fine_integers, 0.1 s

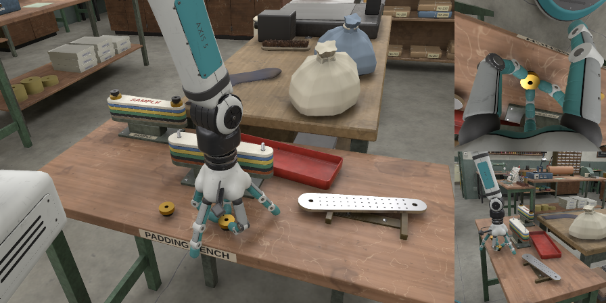R 414 -246 813, 0 0 -100, 75 67 0, 27, tips 0 -21 132, 90 -29 145, 13 18 132, -13 17 132, -100 -33 140. Base. Camera -136 -369 1333, 83 17 -53, 16 -99 -6
41437,-24627,81280,-12833,-28668,43,2707,0,-2117,13247,8996,-2933,14496,1320,1783,13229,-1259,1712,13216,-10001,-3271,13988,0,0,0

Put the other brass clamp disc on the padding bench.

41451,-24627,81335,-12835,-28680,57,1231,0,-1418,12748,9040,-2987,14475,920,1182,12829,-859,1311,12816,-9988,-3263,14033,-21,9,0
